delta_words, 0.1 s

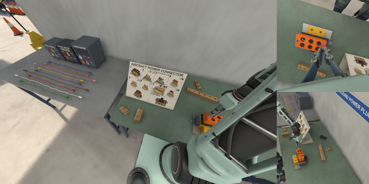R 448 518 219, 2 100 0, -98 2 -18, 8. Base. Camera 698, 0 81 59, 100 0 0

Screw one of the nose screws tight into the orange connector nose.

R down 17 tipaway 0 close 8 B500500500
